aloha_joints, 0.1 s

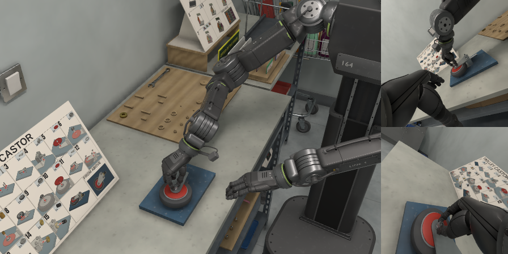R joints 39 41 -40 74 23 -67 56, 619 -381 72, 0 -1 -100, 84 -54 0, 1, tips 10 29 106, 18 47 106, 6 37 59, -8 34 53, -18 34 48. L joints 75 1 -103 56 104 -18 -23, 589 -168 116, 12 -27 -96, -41 87 -29, 81, tips 13 10 103, 18 -89 104, 3 -90 105, -11 -90 102, -24 -88 86. Torso joints 834. Base. Camera 1316 101 938, -68 -41 -61, -52 85 0
[1.307, 0.012, -1.800, 0.973, 1.813, -0.309, -0.398, 1.00, 0.013, 0.010, 0.103, 0.018, -0.089, 0.104, 0.003, -0.090, 0.105, -0.011, -0.090, 0.102, -0.024, -0.088, 0.086, 0.685, 0.718, -0.695, 1.297, 0.394, -1.161, 0.970, 0.01, 0.010, 0.029, 0.106, 0.018, 0.047, 0.106, 0.006, 0.037, 0.059, -0.008, 0.034, 0.053, -0.018, 0.034, 0.048, 0.834, 0.000, 0.000, 0.000]

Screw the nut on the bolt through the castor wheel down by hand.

[1.307, 0.013, -1.800, 0.974, 1.814, -0.309, -0.398, 1.00, 0.013, 0.010, 0.103, 0.018, -0.089, 0.104, 0.003, -0.090, 0.105, -0.011, -0.090, 0.102, -0.024, -0.088, 0.086, 0.685, 0.717, -0.695, 1.297, 0.394, -1.162, 0.971, 0.00, 0.018, 0.045, 0.099, 0.016, 0.032, 0.100, 0.006, 0.037, 0.058, -0.008, 0.034, 0.053, -0.018, 0.034, 0.048, 0.834, 0.000, 0.000, 0.000]
